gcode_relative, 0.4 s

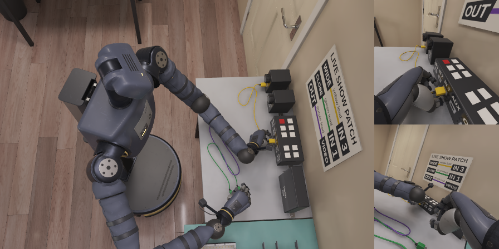R 549 -76 967, 7 66 -75, 54 61 59, 8, tips 15 31 124, 16 63 125, 6 43 74, -10 40 65, -21 39 59. L 648 222 840, 67 26 -69, 33 -94 -2, 17, tips 15 -25 124, 15 -69 125, 7 -44 73, -10 -40 64, -21 -39 59. Base. Camera 388 -414 2322, -9 37 -93, 95 31 3

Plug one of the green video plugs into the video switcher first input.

T1 G91 G1 X33.5 Y1.3 Z-44.9 A-18.6 B15.4 C-5.5 S11.5
T1 M100 (thumb) -1.6 -7.0 1.5
T1 M100 (index) -1.7 8.0 1.5
T1 M100 (middle) 0.0 -0.2 1.9
T1 M100 (ring) 0.0 0.0 2.0
T2 G91 G1 X-40.4 Y-23.7 Z39.5 A-8.0 B-2.4 C-5.8 S18.0
T2 M100 (thumb) 0.0 -2.2 0.1
T2 M100 (index) 0.1 1.7 0.5
T2 M100 (middle) -1.0 0.9 1.2
